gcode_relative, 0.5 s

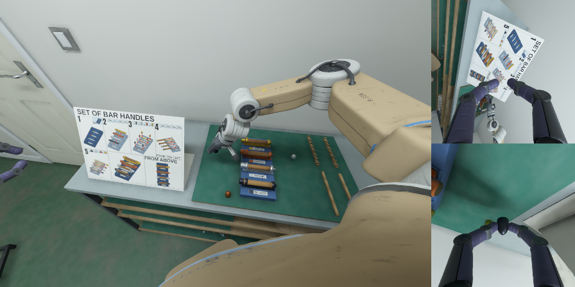R 473 -223 887, 44 5 -90, -11 99 0, 15, tips 0 -17 145, 0 15 146. L 463 273 1130, 55 -51 -67, 77 0 64, 14, tips 0 16 146, 0 -15 147. Base. Head -26 49. Camera 90 -33 1412, 59 -29 -75, -44 -90 0

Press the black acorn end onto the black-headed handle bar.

T1 G91 G1 X-26.7 Y-8.9 Z18.0 A0.0 B0.0 C0.0 S0.3
T2 G91 G1 X0.0 Y-0.4 Z0.1 A0.0 B0.0 C0.0 S13.7
